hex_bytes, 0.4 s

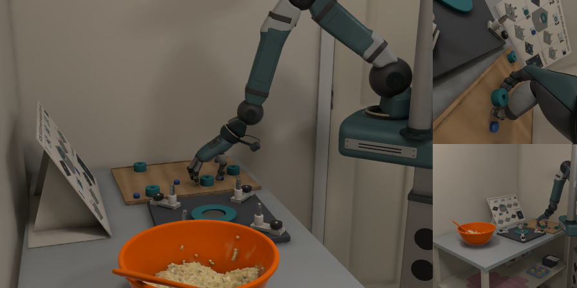R -27 575 1589, -10 95 28, -95 0 -32, 50, tips 15 14 124, 24 79 125, 7 79 125. Base. Camera 606, 0 28 96, 100 0 0

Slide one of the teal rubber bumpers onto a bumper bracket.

8008008008008008009467FD8458008007BD8008017C7801800800800
